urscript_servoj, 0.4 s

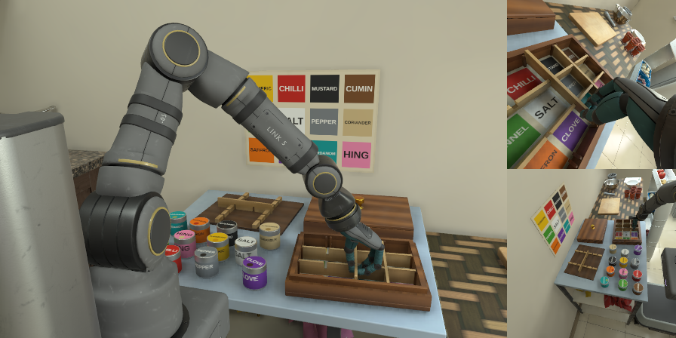R joints -4 31 -52 122 38 16 11, 351 -300 47, 9 18 -98, 15 -97 -17, 0, tips 14 31 105, 17 44 103, 4 43 101. Torso joints 517. Base. Camera -365 -323 478, 91 29 -30, 29 -95 -3
servoj([-0.0682, 0.5327, -0.9099, 2.1319, 0.6603, 0.2762, 0.1833])
rq_move(254)
set_thumb([0.014, 0.031, 0.105])
set_index([0.017, 0.044, 0.103])
set_middle([0.004, 0.043, 0.101])
set_torso([0.517])
set_base([0.000, 0.000, 0.0000])

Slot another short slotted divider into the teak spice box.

servoj([-0.0158, 0.5487, -0.8500, 2.1300, 0.6874, 0.2441, 0.1603])
rq_move(255)
set_thumb([0.014, 0.042, 0.102])
set_index([0.017, 0.038, 0.101])
set_middle([0.004, 0.040, 0.100])
